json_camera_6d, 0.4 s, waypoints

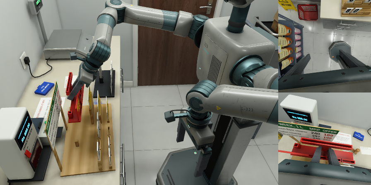R -307 11 1044, -58 67 46, -13 -64 76, 24. L 165 208 770, -1 76 65, -27 -62 73, 128. Base. Camera 937, 1 -77 -64
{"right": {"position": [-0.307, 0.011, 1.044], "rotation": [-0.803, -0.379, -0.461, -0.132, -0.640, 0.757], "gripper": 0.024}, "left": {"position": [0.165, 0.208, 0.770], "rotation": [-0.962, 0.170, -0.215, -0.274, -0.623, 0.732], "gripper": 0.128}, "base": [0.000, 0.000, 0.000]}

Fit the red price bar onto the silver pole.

{"right": {"position": [-0.287, -0.116, 1.157], "rotation": [-0.809, -0.393, -0.438, -0.099, -0.643, 0.760], "gripper": 0.014}, "left": {"position": [0.165, 0.207, 0.770], "rotation": [-0.962, 0.169, -0.216, -0.274, -0.622, 0.734], "gripper": 0.128}, "base": [0.000, 0.000, 0.000]}
